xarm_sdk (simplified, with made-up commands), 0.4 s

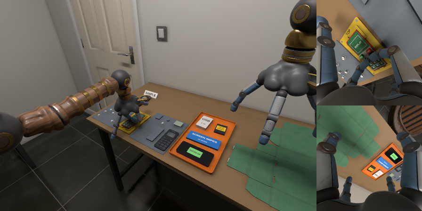R 624 -267 1045, 0 0 -100, 0 100 0, 195, tips 0 -110 179, 109 0 179, 0 109 179, -109 0 179. L 546 321 828, 20 17 -96, 8 -98 -15, 9, tips 0 15 163, 136 0 166, 0 -14 163, -141 0 162. Base. Camera 105 -255 1358, 64 55 -53, 63 -78 -5
right.set_servo_cartesian([623.5, -267.0, 1044.7, 179.9, -0.1, 180.0])
right.set_gripper_position(850)
right.move_thumb(0.0, -109.6, 178.9)
right.move_index(109.4, 0.0, 179.0)
right.move_middle(0.0, 109.4, 179.0)
right.move_ring(-109.4, 0.0, 179.0)
left.set_servo_cartesian([545.9, 321.1, 828.0, -170.9, -12.3, 2.5])
left.set_gripper_position(39)
left.move_thumb(0.0, 14.9, 162.6)
left.move_index(135.9, -0.1, 166.1)
left.move_middle(0.0, -13.7, 162.8)
left.move_ring(-140.5, 0.0, 162.3)
base.move(0.0, 0.0, 0.0)

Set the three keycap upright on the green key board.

right.set_servo_cartesian([623.3, -267.0, 1044.8, 180.0, -0.1, 180.0])
left.set_servo_cartesian([545.9, 320.9, 827.8, -170.9, -12.4, 2.5])
left.set_gripper_position(64)
left.move_thumb(0.0, 17.0, 162.5)
left.move_index(143.1, -0.1, 160.7)
left.move_middle(0.0, -16.5, 162.9)
left.move_ring(-145.1, 0.0, 158.8)
base.move(0.0, -0.1, 0.0)
